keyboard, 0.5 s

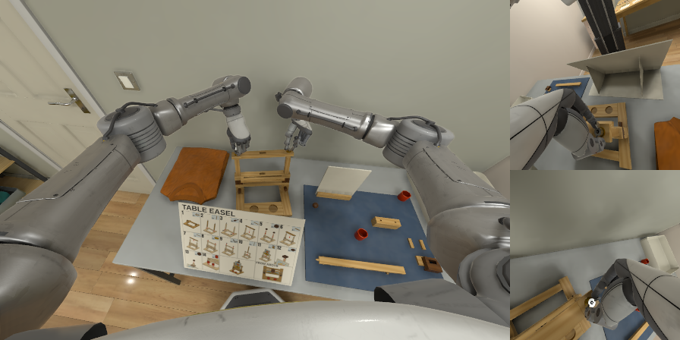R 146 552 555, -35 88 -32, 81 46 38, 10, tips 16 32 134, 16 69 136, 7 47 81, -11 43 71. L -78 551 537, -13 99 12, -56 -17 81, 9, tips 16 -32 134, 16 -68 135, 7 -47 80, -11 -43 71. Base. Camera 825, 0 79 62, 100 0 0

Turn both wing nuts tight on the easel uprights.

R> a2 r22 w4 i2 q47 j9 x1 thumb 0 -2 0 L> r23 w4 k3 q47 j8 x1 index 0 -1 0
